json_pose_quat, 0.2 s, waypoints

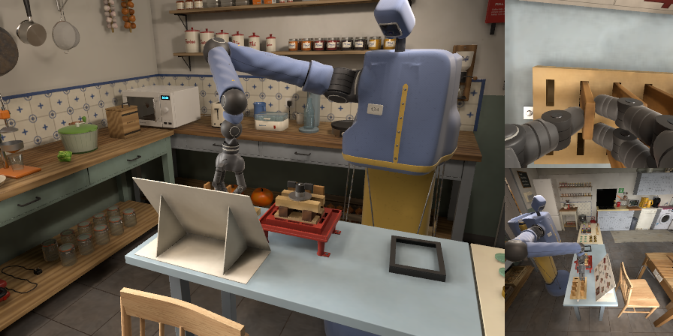R 664 -422 958, 2 -8 -100, 18 -98 9, 4, tips 0 -14 176, 15 13 177, -15 12 178. Base. Camera 1665 417 1520, -76 -55 -33, -58 81 -3
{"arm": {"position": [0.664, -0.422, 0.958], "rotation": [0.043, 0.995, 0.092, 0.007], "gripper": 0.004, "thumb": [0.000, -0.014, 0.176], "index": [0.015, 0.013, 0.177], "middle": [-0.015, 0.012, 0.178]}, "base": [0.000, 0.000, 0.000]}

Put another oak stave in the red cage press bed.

{"arm": {"gripper": 0.000, "thumb": [0.000, 0.013, 0.160], "index": [0.015, -0.008, 0.167], "middle": [-0.015, -0.010, 0.166]}}
